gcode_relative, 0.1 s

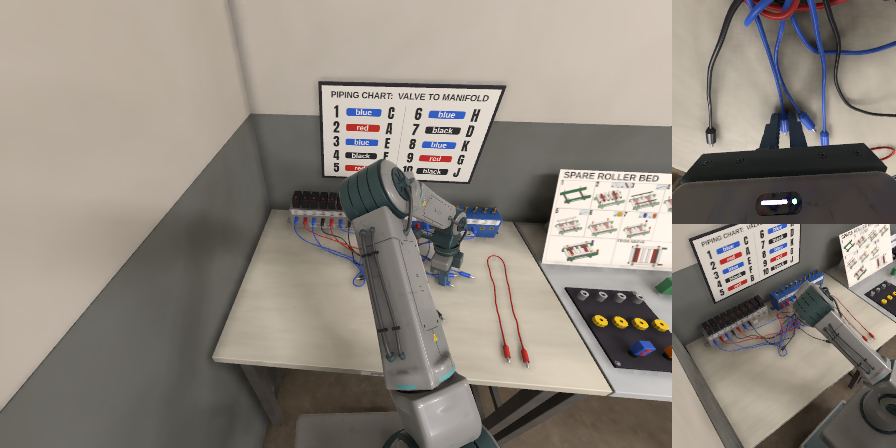R 524 -192 14, -12 -16 -98, 80 -59 0, 12. Base. Camera 7 148 706, 75 -2 -66, -2 -100 0

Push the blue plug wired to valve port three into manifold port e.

G91 G1 X0.0 Y0.0 Z0.0 A0.0 B0.0 C0.0 S0.2
